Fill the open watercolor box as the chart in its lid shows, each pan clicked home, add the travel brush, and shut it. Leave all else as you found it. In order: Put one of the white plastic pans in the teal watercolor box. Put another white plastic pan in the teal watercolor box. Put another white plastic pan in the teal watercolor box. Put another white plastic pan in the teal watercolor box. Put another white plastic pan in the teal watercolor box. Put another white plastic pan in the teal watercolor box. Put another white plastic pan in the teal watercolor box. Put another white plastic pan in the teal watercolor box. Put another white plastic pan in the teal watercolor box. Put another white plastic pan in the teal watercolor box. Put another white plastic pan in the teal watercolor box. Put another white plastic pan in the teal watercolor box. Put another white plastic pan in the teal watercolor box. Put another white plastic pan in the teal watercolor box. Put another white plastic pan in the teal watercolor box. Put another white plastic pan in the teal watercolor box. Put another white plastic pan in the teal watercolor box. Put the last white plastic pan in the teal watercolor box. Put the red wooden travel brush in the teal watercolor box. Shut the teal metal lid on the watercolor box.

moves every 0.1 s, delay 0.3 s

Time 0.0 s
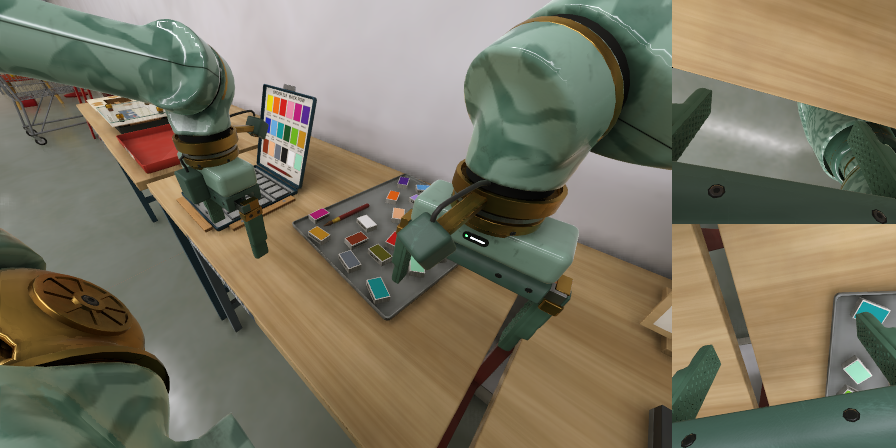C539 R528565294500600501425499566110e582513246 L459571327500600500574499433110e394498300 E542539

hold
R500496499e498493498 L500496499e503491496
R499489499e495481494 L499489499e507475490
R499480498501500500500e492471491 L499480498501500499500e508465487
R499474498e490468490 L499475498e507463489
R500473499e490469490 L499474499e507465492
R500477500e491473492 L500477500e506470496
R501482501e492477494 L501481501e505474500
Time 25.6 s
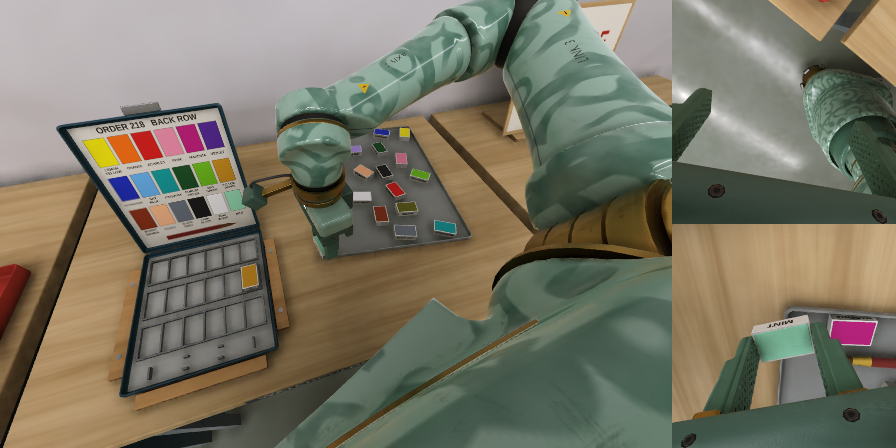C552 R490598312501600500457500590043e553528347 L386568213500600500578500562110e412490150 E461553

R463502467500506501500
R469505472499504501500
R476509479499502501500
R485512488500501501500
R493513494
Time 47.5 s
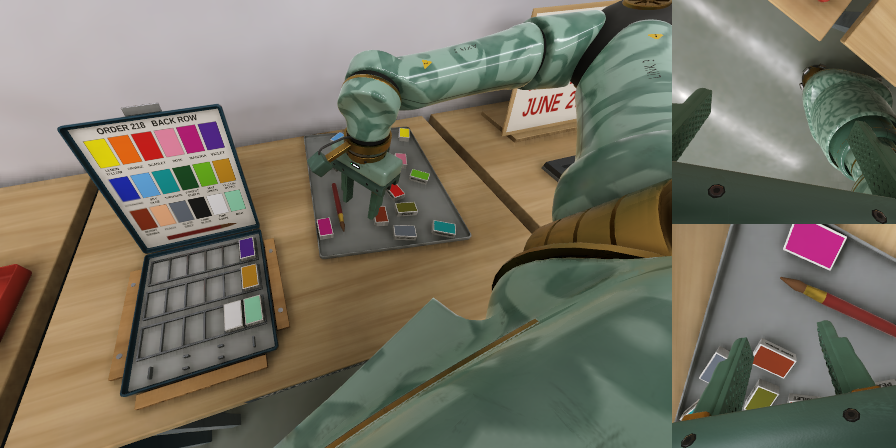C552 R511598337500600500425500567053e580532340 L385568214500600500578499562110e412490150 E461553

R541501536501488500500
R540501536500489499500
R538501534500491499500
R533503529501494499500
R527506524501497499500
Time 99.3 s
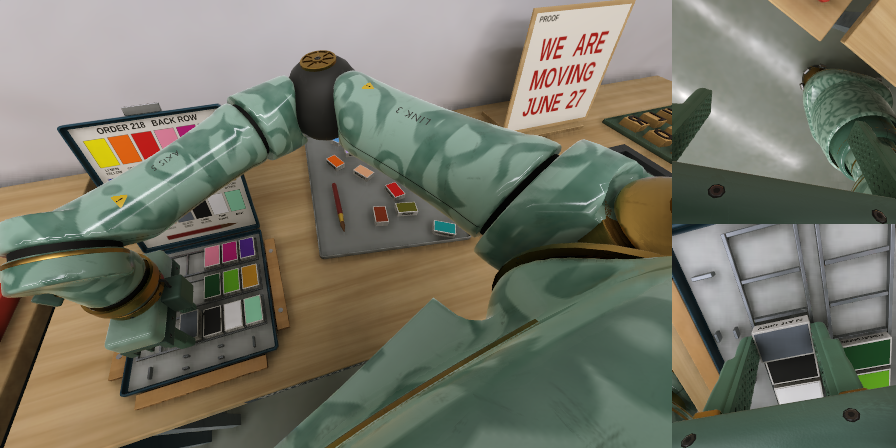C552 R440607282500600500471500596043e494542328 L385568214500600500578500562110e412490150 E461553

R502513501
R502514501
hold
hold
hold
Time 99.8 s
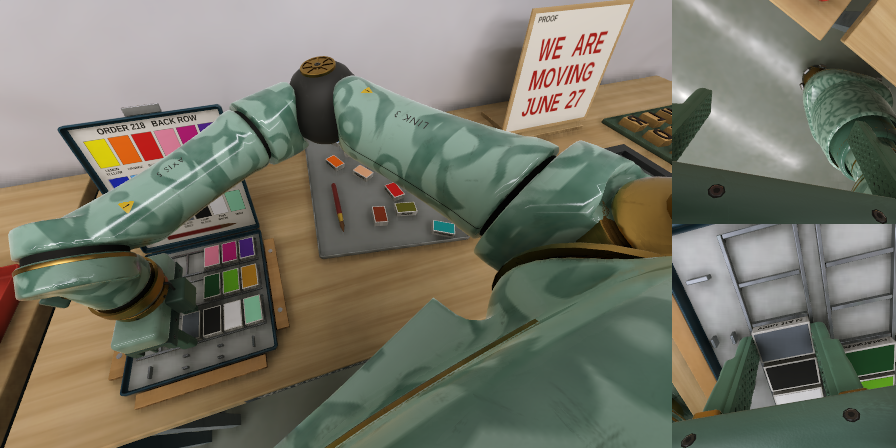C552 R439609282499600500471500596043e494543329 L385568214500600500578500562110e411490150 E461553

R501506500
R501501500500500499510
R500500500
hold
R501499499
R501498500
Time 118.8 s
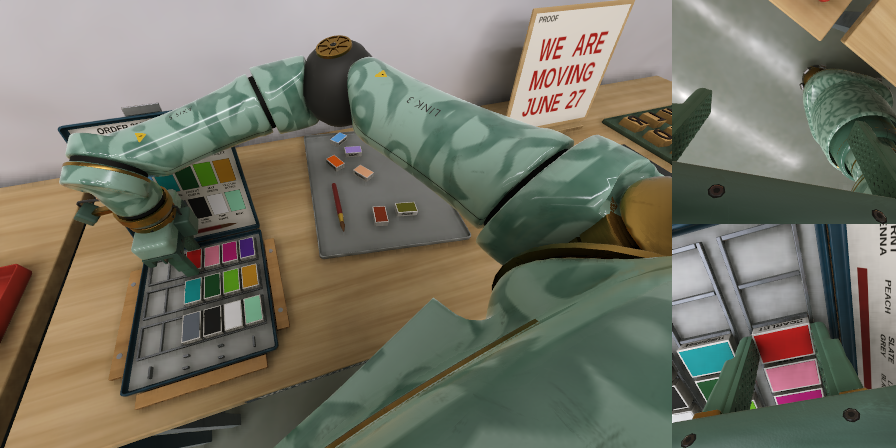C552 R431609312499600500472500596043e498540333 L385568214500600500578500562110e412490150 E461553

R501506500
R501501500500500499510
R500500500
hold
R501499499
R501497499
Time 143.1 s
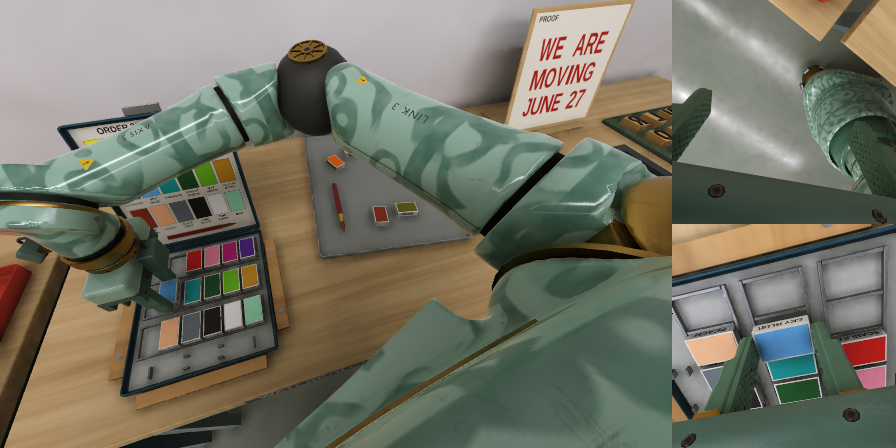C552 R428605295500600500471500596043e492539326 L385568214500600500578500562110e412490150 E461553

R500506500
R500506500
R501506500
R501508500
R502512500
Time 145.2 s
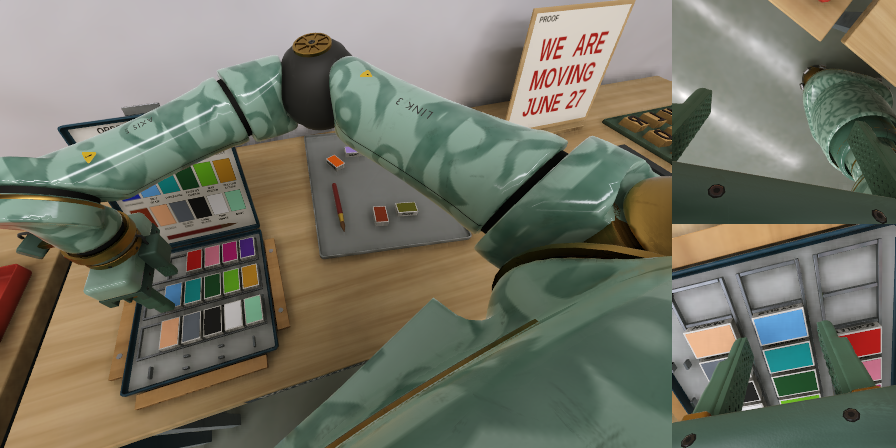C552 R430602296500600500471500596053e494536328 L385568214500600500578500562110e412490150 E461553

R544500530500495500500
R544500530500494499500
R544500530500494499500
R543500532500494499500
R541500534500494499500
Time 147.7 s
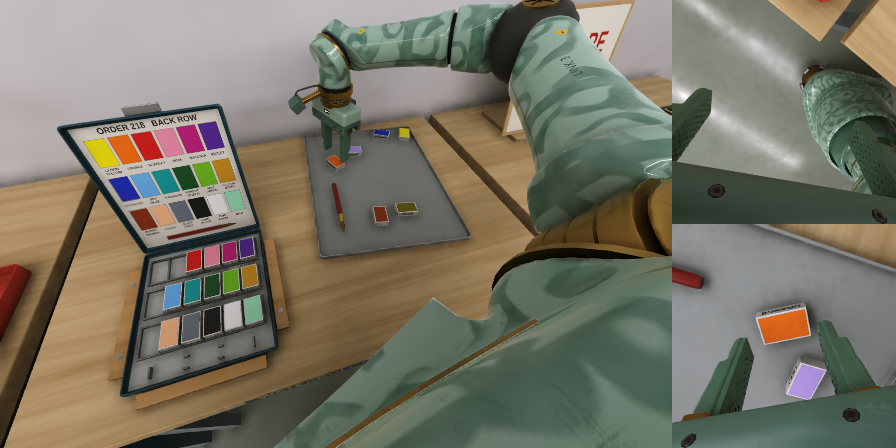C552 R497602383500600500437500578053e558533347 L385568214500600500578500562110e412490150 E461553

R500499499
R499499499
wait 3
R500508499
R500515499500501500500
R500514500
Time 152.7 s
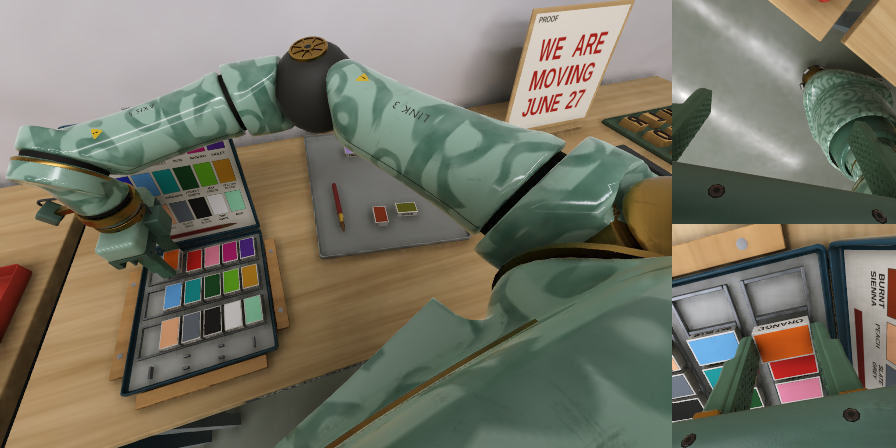C552 R423605309500600500471500596043e492538327 L385568214500600500578500562110e412490150 E461553

hold
hold
R500500500
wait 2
R501503499
R501506499
R500507500
R500506500
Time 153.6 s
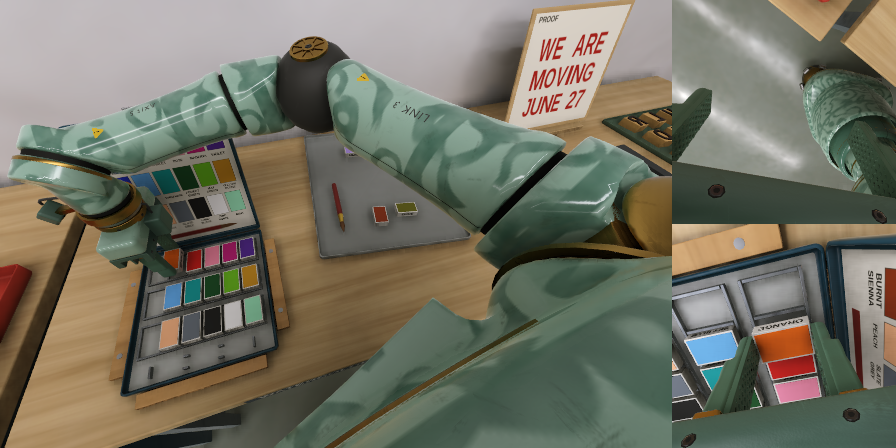C552 R423605310500600500471500596043e492538327 L385568214500600500578500562110e412490150 E461553

R501505500
R501505500
R501508500
R502512500
R502513501
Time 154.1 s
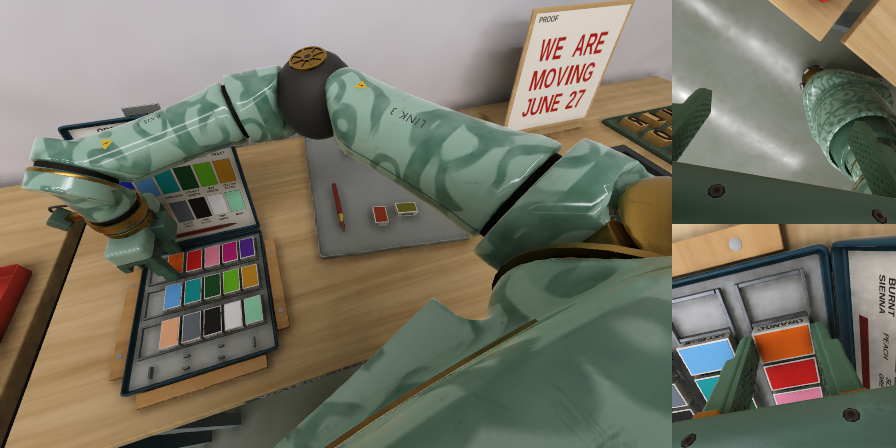C552 R423609310500600500471500596043e492540327 L385568214500600500578500562110e412490150 E461553

hold
hold
R501506500
R500501500500501499510
R500500500
hold
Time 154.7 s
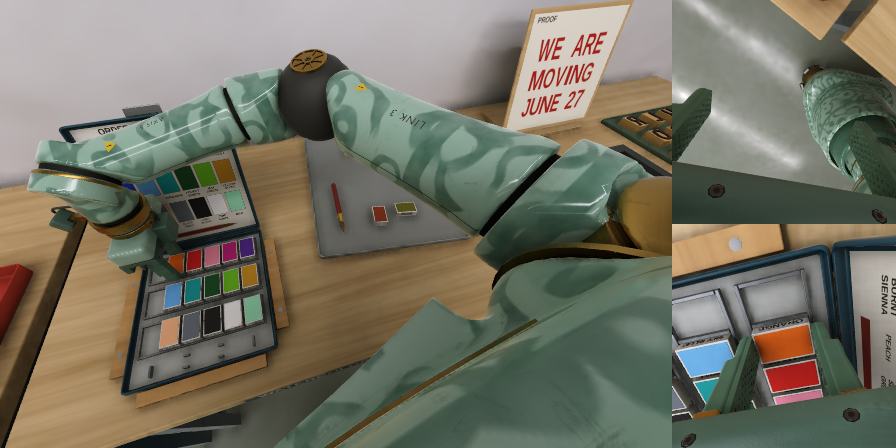C552 R423609310499600500471499596043e492541327 L385568214500600500578500562110e411490150 E461553

hold
R501498499
R501491500
R503482500
R512476502
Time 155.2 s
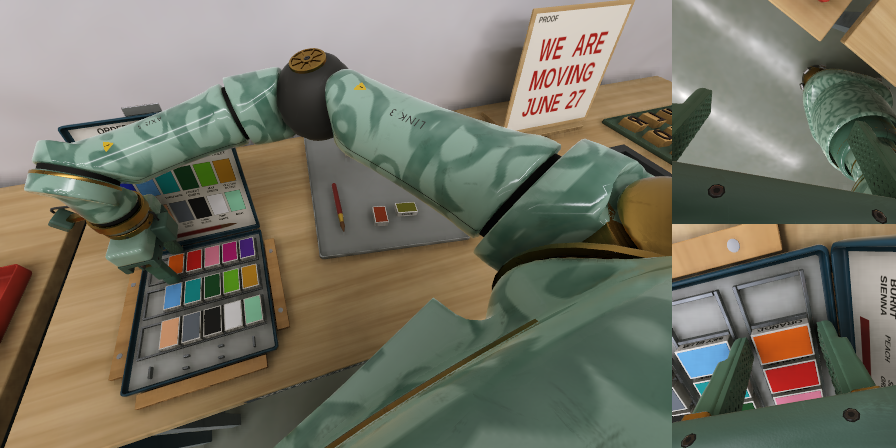C552 R423609310500600500472500596053e492541327 L385568214500600500578500562110e412490150 E461553

R524475505
R537482507499502500500
R547492508499503499500
R551499509500503499500
R551500511500504499500
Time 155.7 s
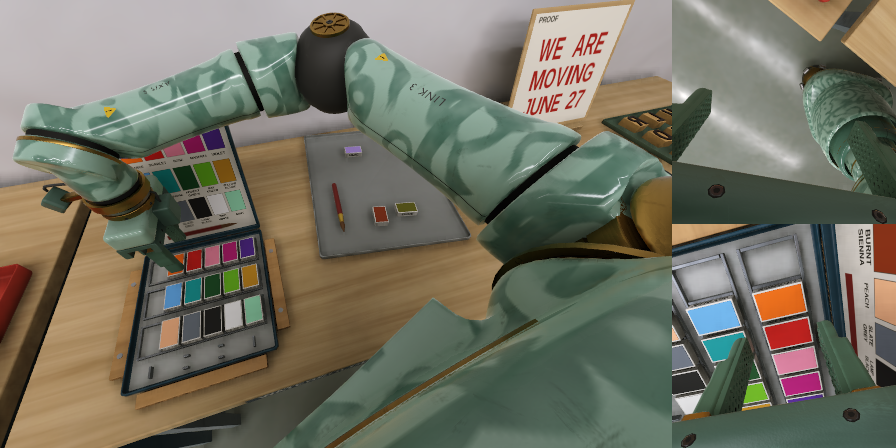C552 R431599311499600501472499596053e497534331 L385568214500600500578500562110e412490150 E461553

R551500512500504499500
R551500512500504499500
R551500513499504499500e549504513
R549500515499503499500
R549501516500503499500
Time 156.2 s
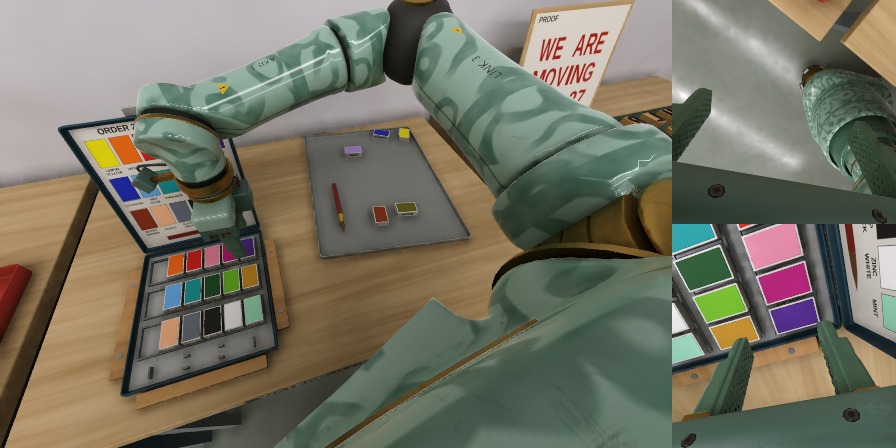C552 R458598317500600501479499598053e521531344 L385568214500600500578499562110e412490150 E461553

R549500516500504499500
R549500517500504499500
R549500519500504500500
R548500520500503500500
R547500519500503499500
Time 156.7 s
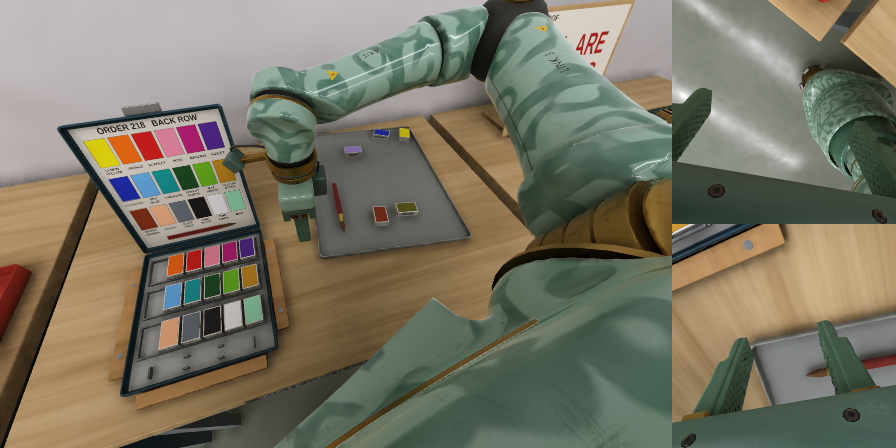C552 R485598325500600500485500599053e550532348 L385568214500600500578499562110e412490150 E461553

R546501518500503499500
R542501517500503499500
R536504514
R528507511500501499500
R518509507
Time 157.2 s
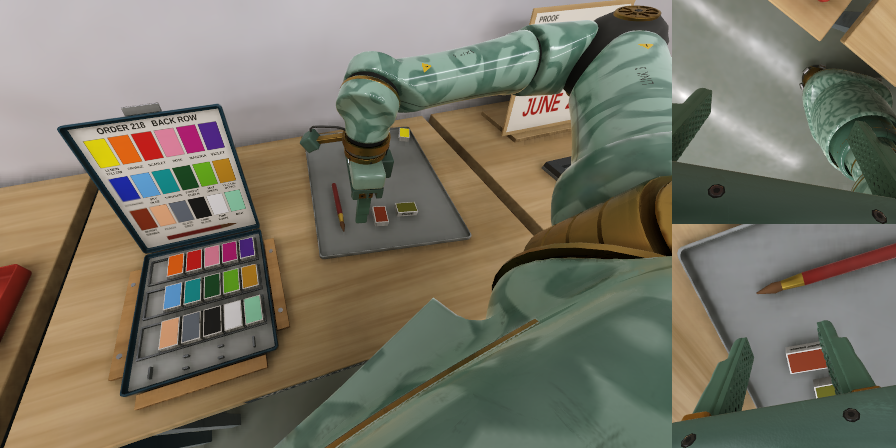C552 R510598335499600500492500600053e580535340 L385568214500600500578500562110e412490150 E461553

R510510504
R504507502
hold
R500500499
hold
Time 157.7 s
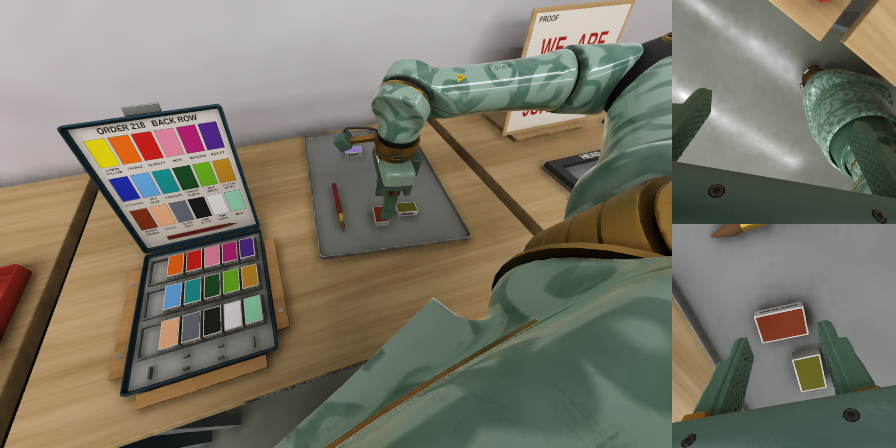C552 R521602340500600500493500600053e593539333 L385568214500600500578500562110e412490150 E461553

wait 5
R499508499
R498515498500501500500
R498515499
R499511500
R500506499
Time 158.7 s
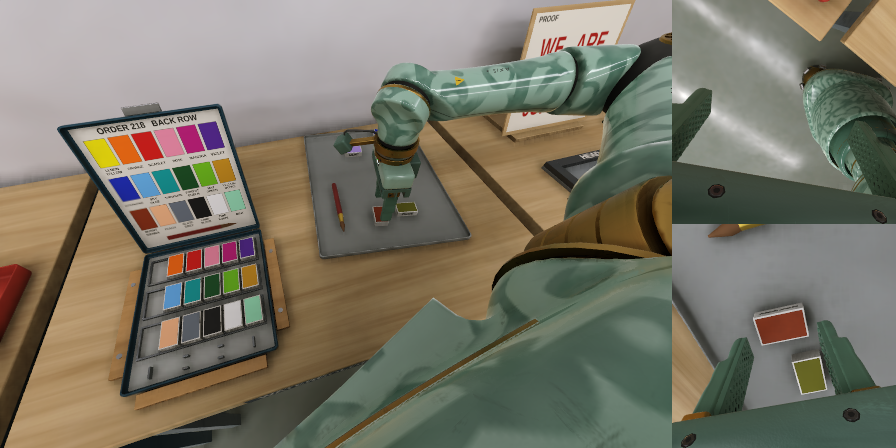C552 R521604340500600500493500600053e592539333 L385568214500600500578500562110e412490150 E461553

hold
hold
R500500500500500500477
hold
hold
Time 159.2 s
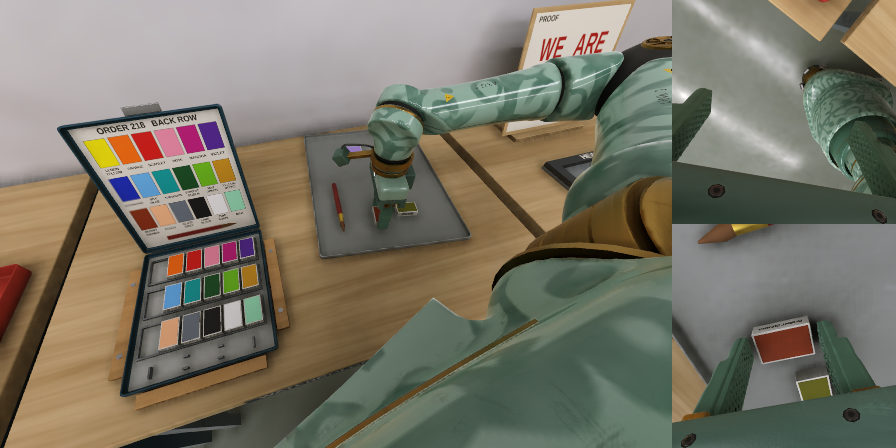C552 R521609339500600500494500600053e591540334 L385568214500600500578500562110e412490150 E461553

hold
R501498499
R500491499
R498482499
R490476494
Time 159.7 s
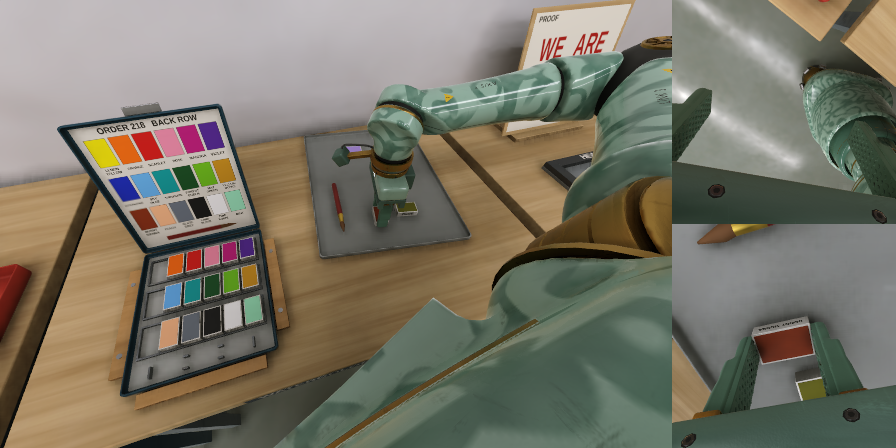C552 R521609339500600500494500600043e591540334 L385568214500600500578500562110e412490150 E461553

R480475487500499500500e483488511
R468483479500498500500e466485519
R460494474500497500500
R457499472500497500500
R457500472499497501500
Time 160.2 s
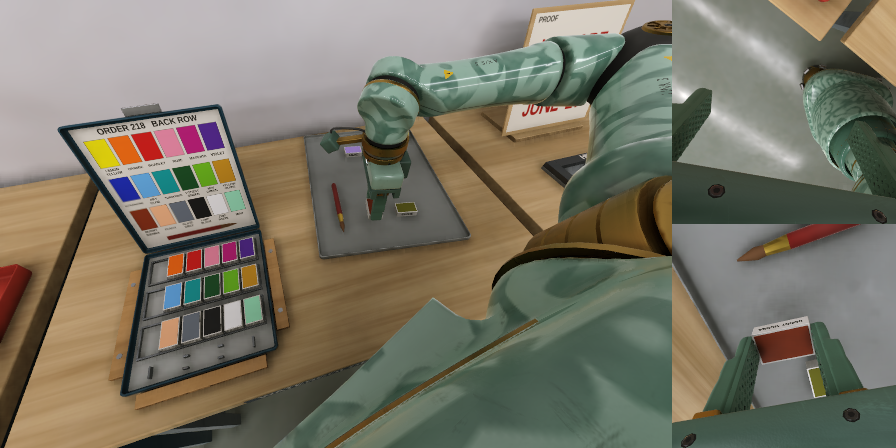C552 R514599335500600500493500600043e587537336 L385568214500600500578500562110e411490150 E461553

R457500472499497501500
R457500472500497501500
R456501471500496501500
R457501471500496501500
R457501472500497501500
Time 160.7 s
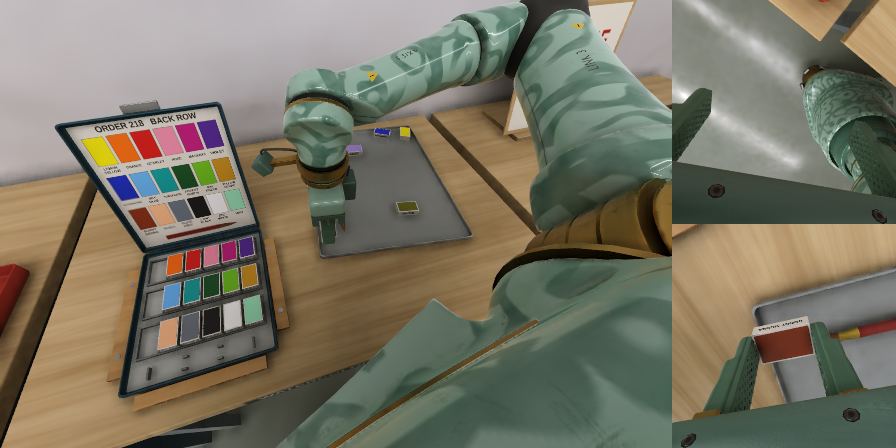C552 R491597320501600500487500599043e559531347 L386567213500600500578500562110e413490150 E461553

R457501472499497501500
R457501472499496501500
R456501472500496501500
R456500472500497501500
R456500472500497501500
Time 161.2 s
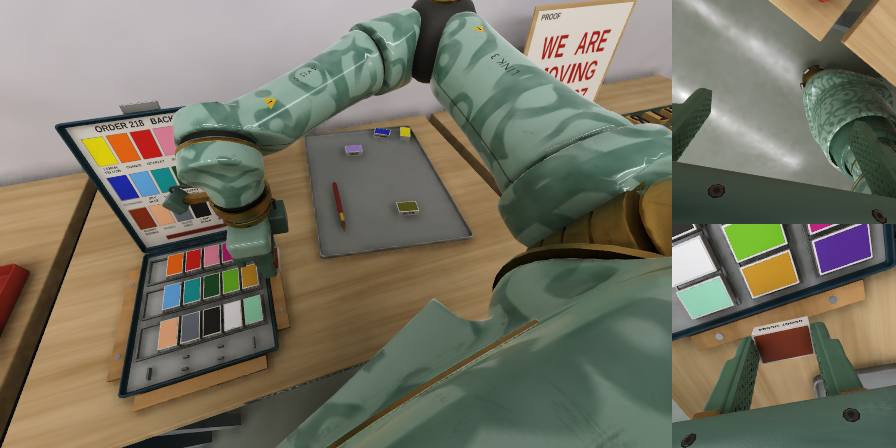C552 R467597304501600500480500598043e528532346 L386567213500600500578500562110e413490150 E461553

R457501472500496501500
R457501472500496501500
R459501474
R462502476499498501500
R468505480
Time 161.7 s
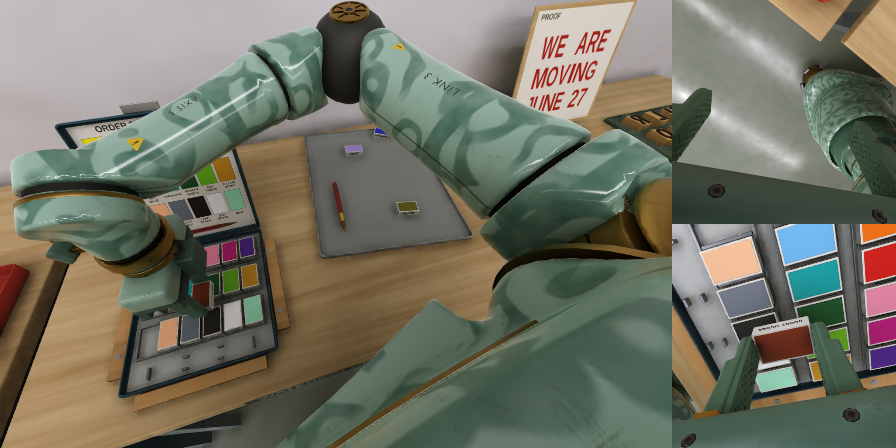C552 R443598289501600500474500596043e501533334 L386567213500600500578500562110e413490150 E461553

R475509484
R485511491
R494512497
R498508499500500501500
hold
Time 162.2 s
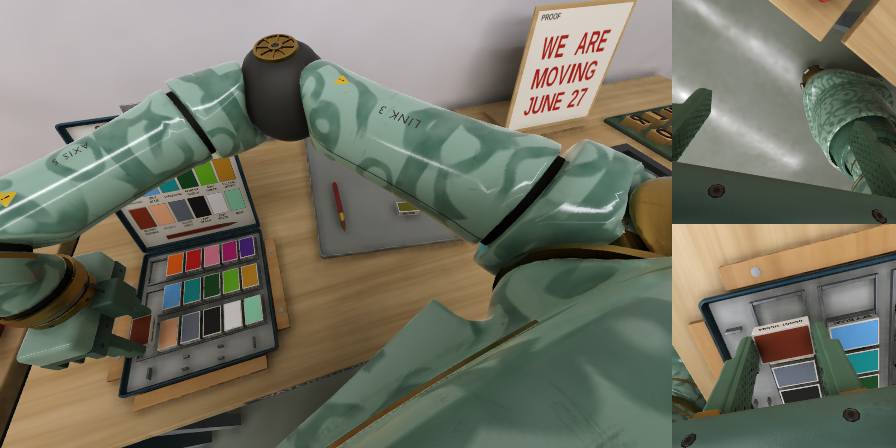C552 R426601278501600500471501596043e485535318 L386567213500600500578500562110e413490150 E461553

R500499500
hold
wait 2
R500504500
R500507500
R500507500
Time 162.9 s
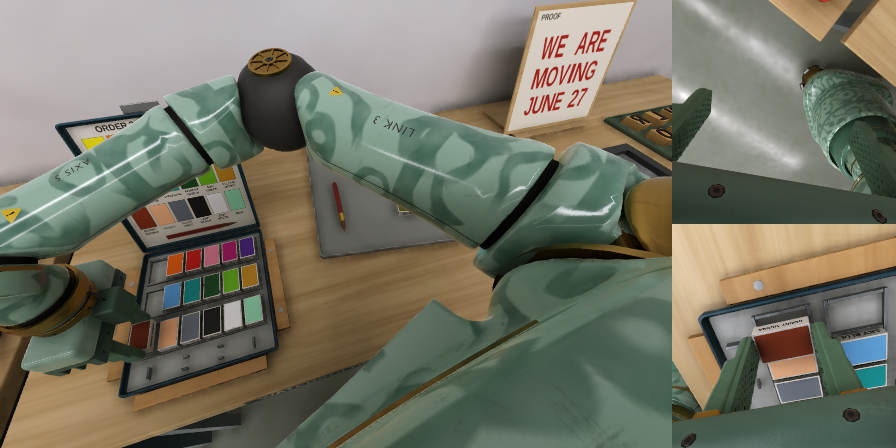C552 R425604277500600500471500596043e484537317 L386567213500600500578500562110e413490150 E461553

R500506500
R500505500
R501506500
R501509500
R502513500
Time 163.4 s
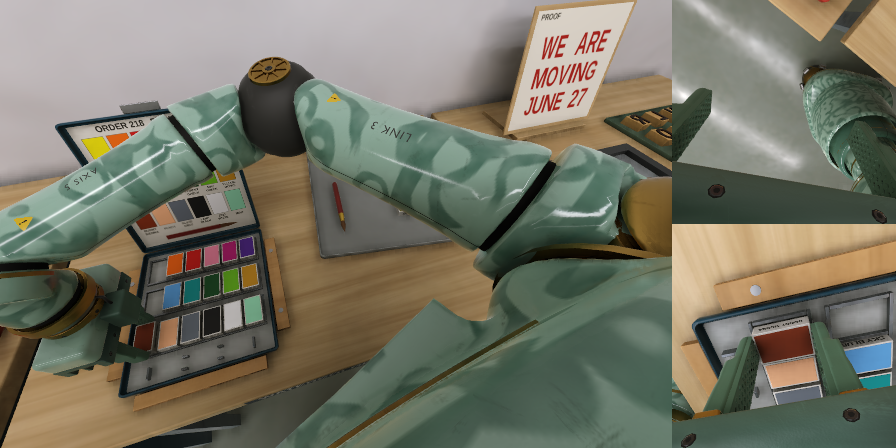C552 R425607277500600500471500596043e483539317 L386567213500600500578500562110e413490150 E461553

R502514501
hold
hold
R501507500
R500502500500500499510
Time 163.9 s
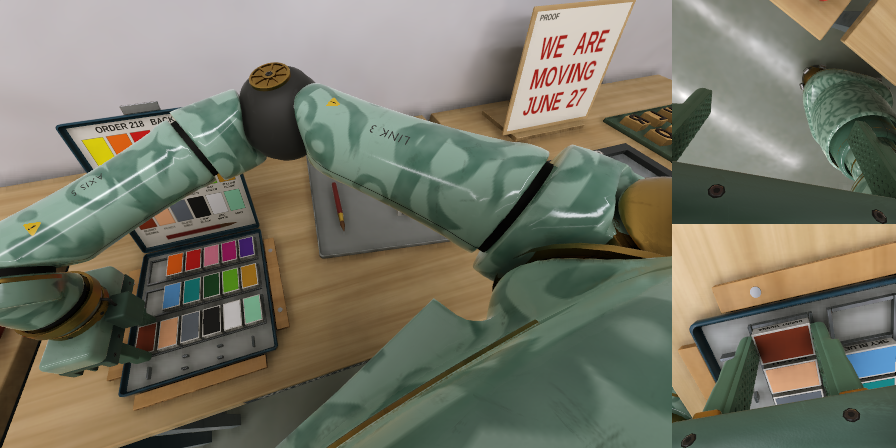C552 R424608278499600500471500596043e483540317 L386567213500600500578500562110e412490150 E461553

R500500500
hold
hold
R501498500
R500490500
R502481502
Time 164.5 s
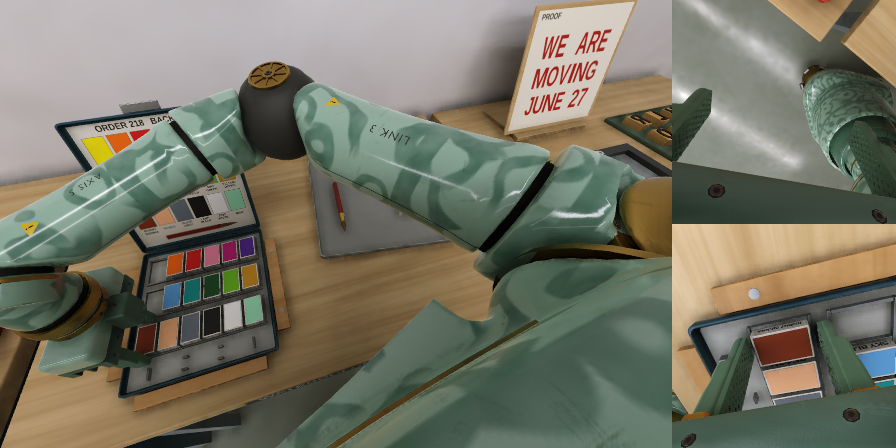C552 R425608277500600500471500596053e483540317 L386567213500600500578500562110e413490150 E461553

R511475510500499500500
R522475520500497500500
R531484530500494500500
R537494536500491500500
R539499538500490499500
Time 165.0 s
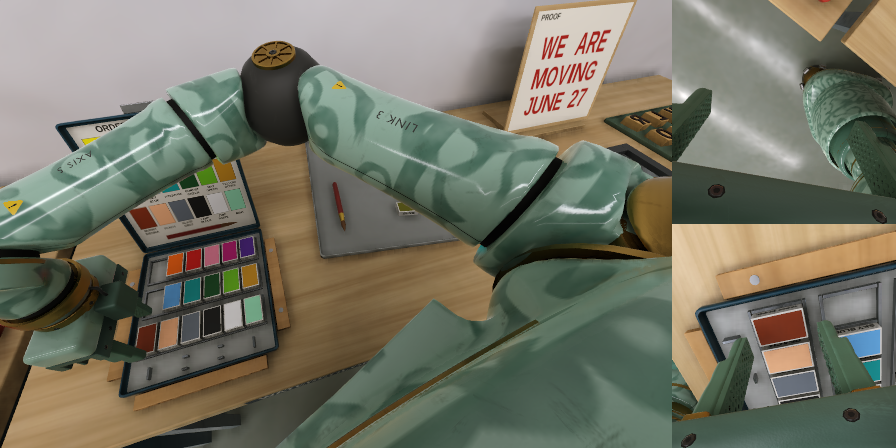C552 R427601279500600500470500596053e486535319 L386567213500600500578500562110e413490150 E461553

R540500539500488499500
R540501540500487499500
R539501539500487499500
R537500540500487499500
R537500541500488499500
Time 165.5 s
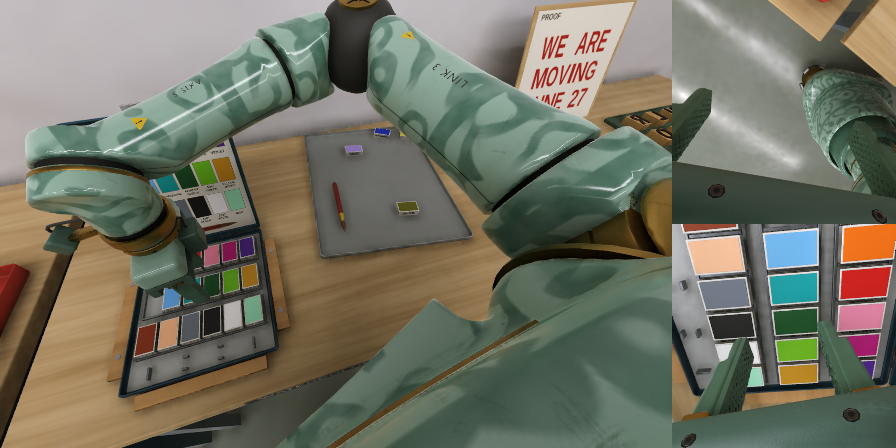C552 R446597298499600500455500589053e506530336 L386567213500600500578499562110e413490150 E461553

R536500542500488499500
R535500543500487499500
R533500544500487500500
R532500544500487500500
R532500545500487499500
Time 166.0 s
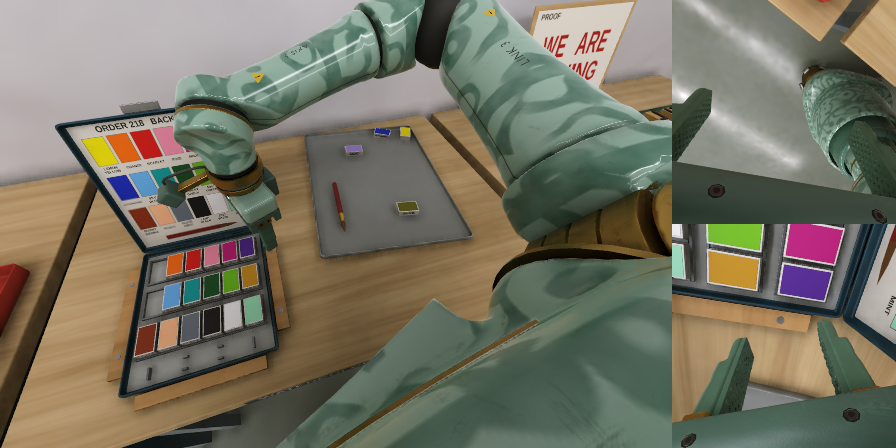C552 R466597320500600500435500576053e532527346 L386567213500600500578499562110e413490149 E461553

R531500545500488499500
R530500546500488500500
R531500546501487500500
R531500546501487500500
R530500545500488499500
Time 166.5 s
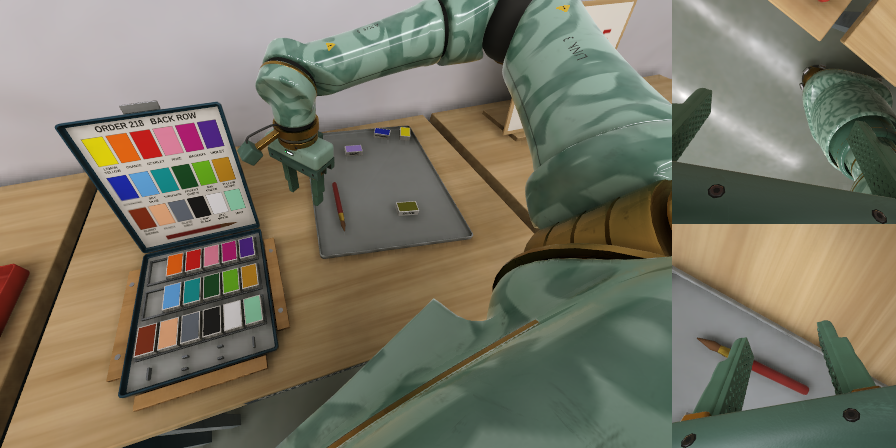C552 R484597345500600499418500557053e554527347 L386567213500600500578500562110e413490149 E461553

R530500546501488499500
R530500546501489500500
R530499545500491500500
R530499545500493500500
R529500546
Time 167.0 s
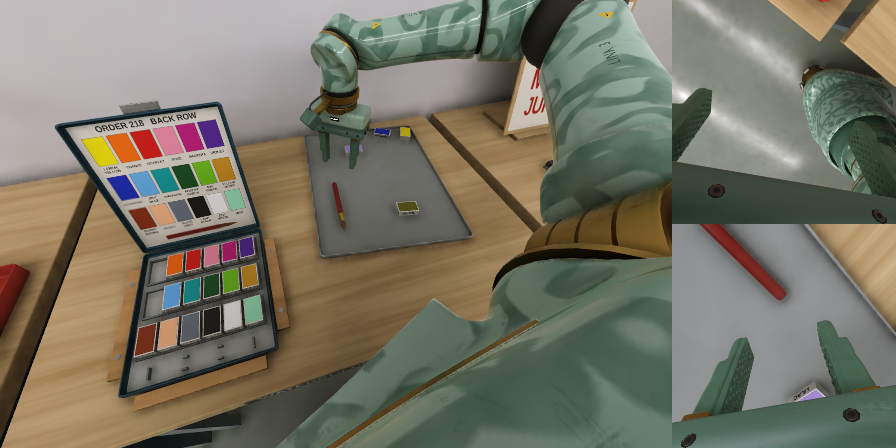C552 R501597370500600500407500536053e567528344 L386567213500600500578500562110e413490149 E461553

R529500545501499499500
R528500544
R527500542
R522503535501500500500
R518506528
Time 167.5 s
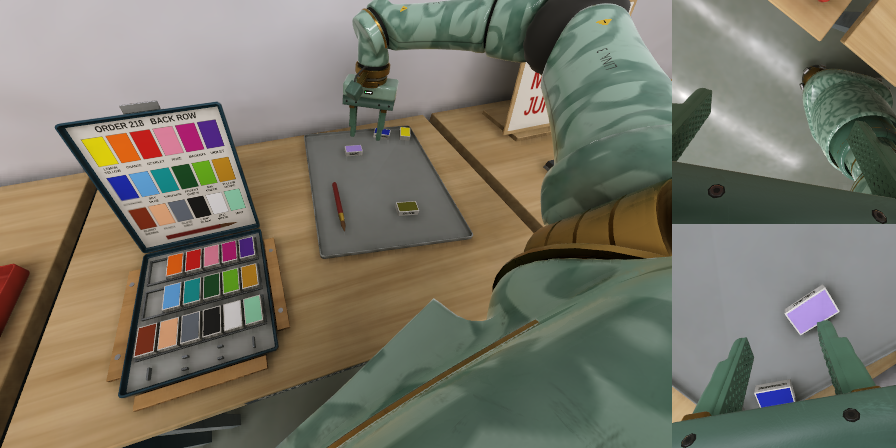C552 R517597395500600499403500526053e567530345 L386567213500600500578500562110e413490149 E461553

R511509518
R505511510
R501507504
hold
hold
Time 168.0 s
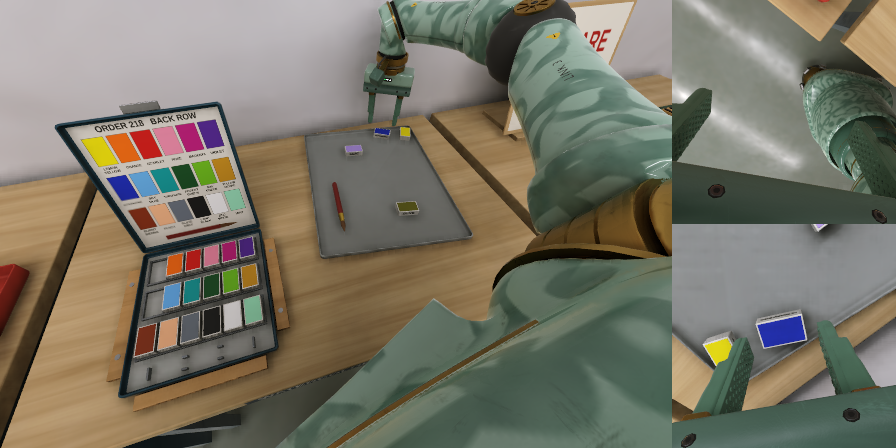C552 R529600412500600499403500526053e557534347 L386567213500600500578500562110e413490149 E461553

hold
hold
R502507499
R503514499
R502515499
R501512499
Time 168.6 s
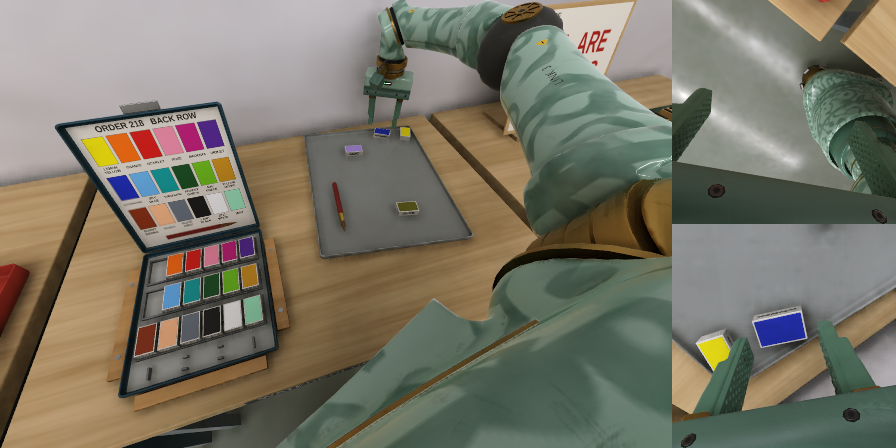C552 R529602413500600500403500526053e556536347 L386567213500600500578500562110e413490150 E461553

hold
R500501500
hold
R500500500501500500477
hold
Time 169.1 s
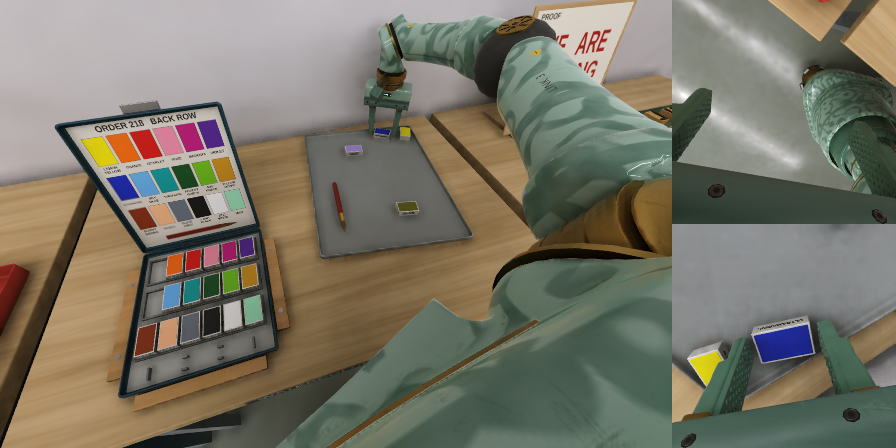C552 R530608413500600500403500526053e556539348 L386567213500600500578500562110e413490149 E461553

R501499499500500500500
hold
R500494500
R500485500
R496478493500501500500
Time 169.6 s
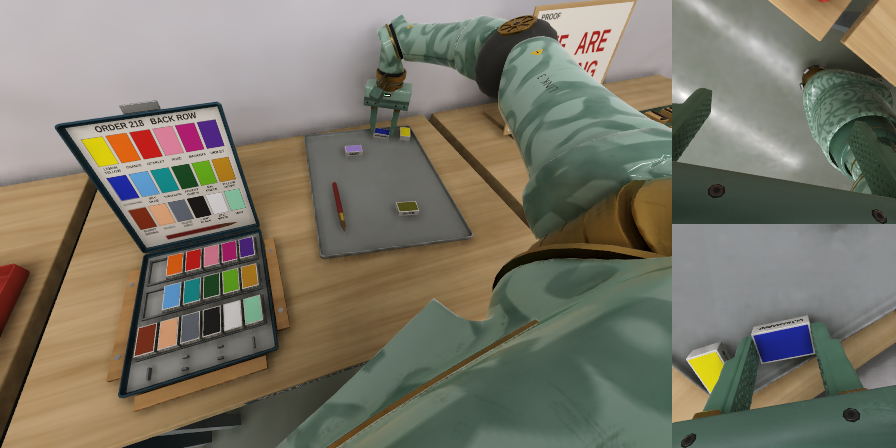C552 R530608413500600500403500526043e557539348 L386567213500600500578500562110e413490150 E461553

R490474481500502500500
R483478469500503500500
R478489460499505500500
R475497455499507500500
R473500453499509500500e513493495
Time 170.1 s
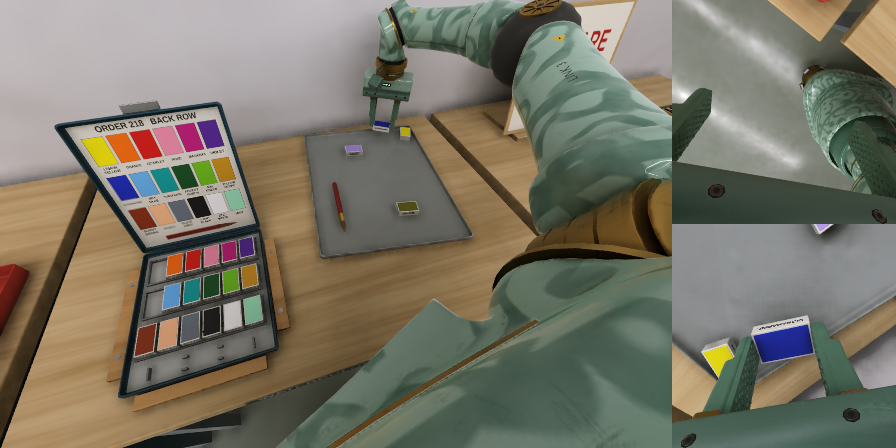C552 R528600410500600501404500527043e561533346 L386567213500600500578500562110e413490149 E461553

R473500452499511500500
R474501453499511500500
R473501453499511500500
R473500453499511501500
R473500453500511501500
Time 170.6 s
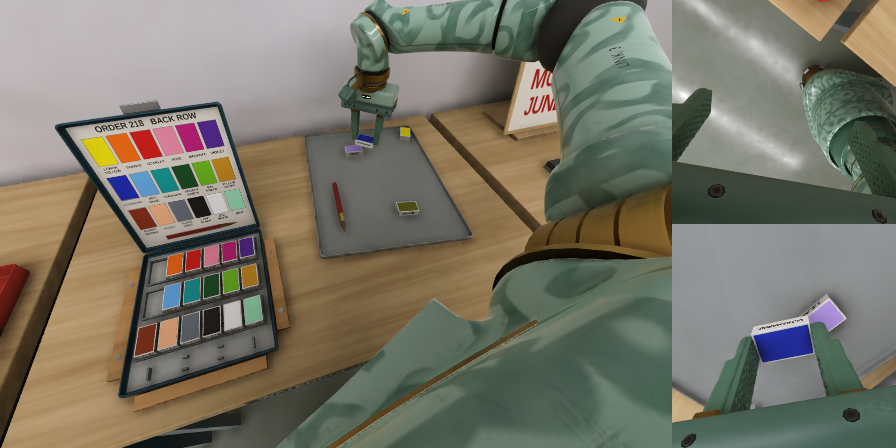C552 R514597386501600501409500541043e571529343 L386567213500600500578500562110e413490150 E461553

R472501453500511500500
R472501454499510500500
R472501454499510500500
R470500454499511500500
R468500455499511500500
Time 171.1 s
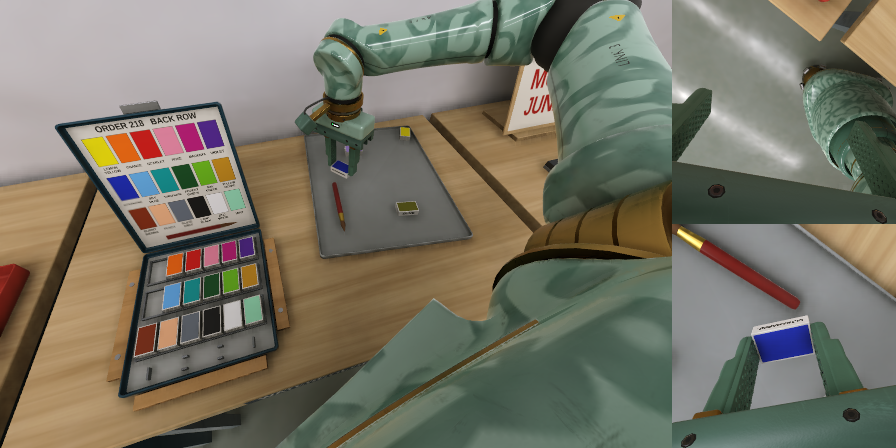C552 R499597360500600501419500559043e568528344 L386567213500600500578500562110e412490150 E461553

R467501458500511501500e464498504
R464501460500511501500
R462500462499511500500
R459501464499511500500
R458501466500510501500
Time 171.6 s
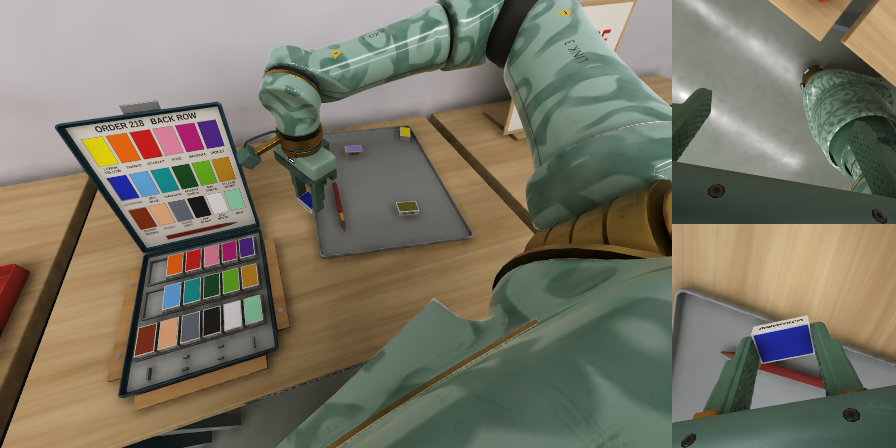C552 R482597336500600501433500574043e552527347 L386567213500600500578500562110e413490150 E461553

R456500468500510501500
R455500470500511501500
R455500470500511501500
R455500471500510501500
R454500471500510501500
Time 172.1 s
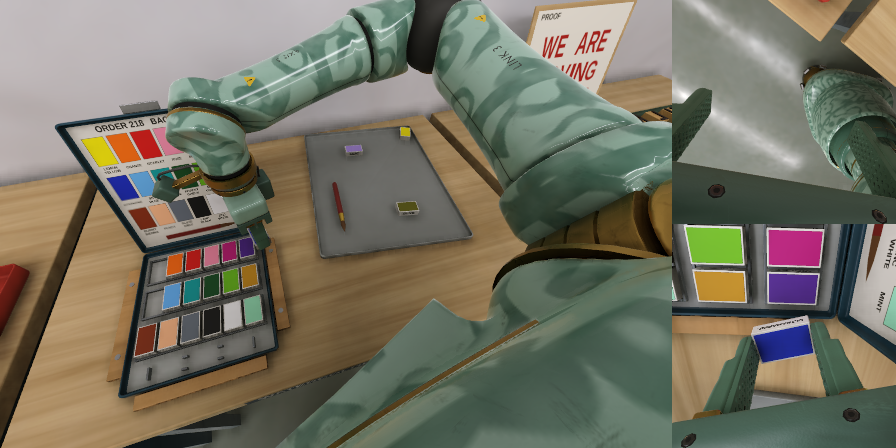C552 R460598317501600500449500586043e525529344 L386567213500600500578500562110e413490150 E461553

R455500472500509501500
R458501473500506501500
R463503476500504501500
R469507481
R478510487500501501500
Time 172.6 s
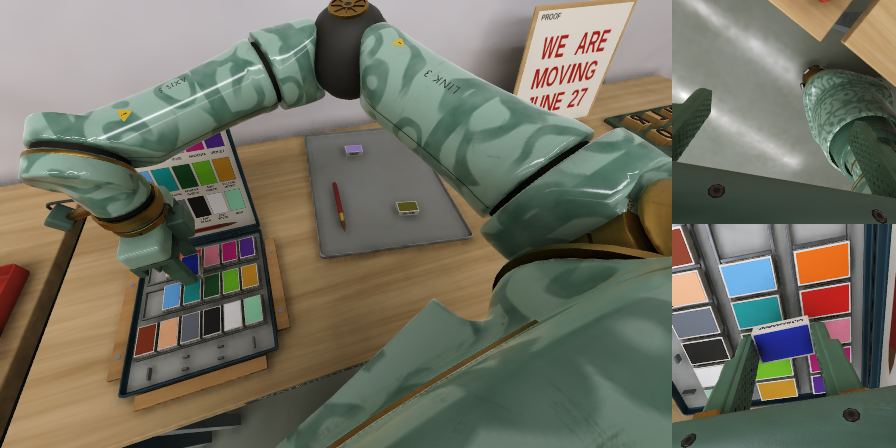C552 R435598301501600500467500594043e499532332 L386567213500600500578500562110e413490150 E461553

R488513493
R495510498
R499505500
hold
hold
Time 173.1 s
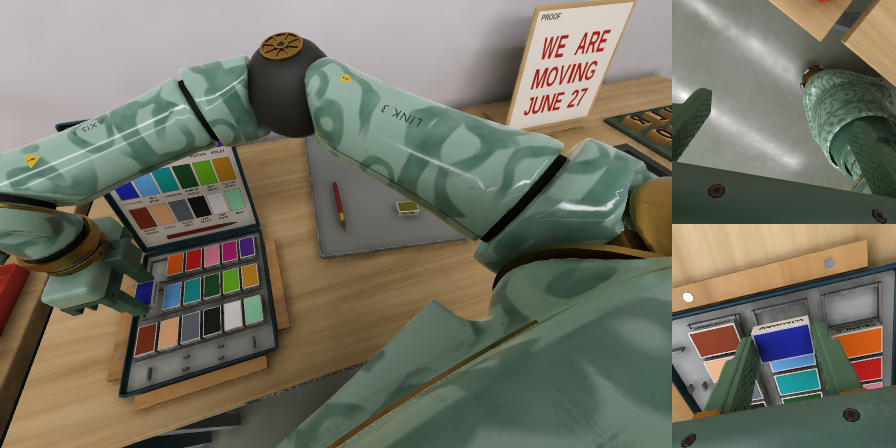C552 R421602292500600500471500596043e486536320 L386567213500600500578500562110e413490150 E461553

hold
R501503500
R501506499
R501507499
R501506500
R500505500
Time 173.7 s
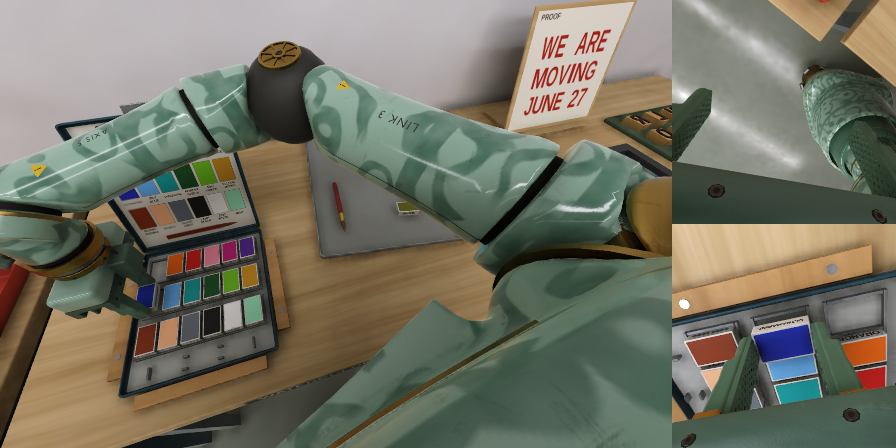C552 R420604292500600500471500596043e486537320 L386567213500600500578500562110e413490150 E461553

R500506500
R501509500
R502512500
R502513500
hold
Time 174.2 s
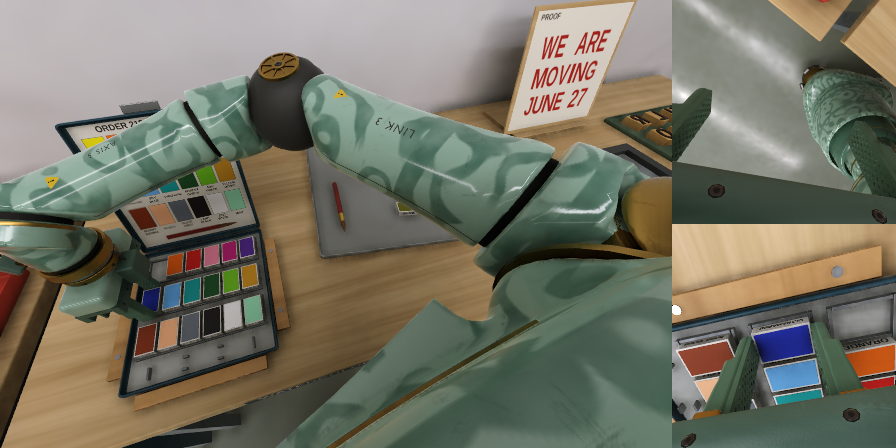C552 R420608292500600500471500596043e486539320 L386567213500600500578500562110e413490150 E461553

hold
R501506500
R501501500500500499510
R500500500
hold
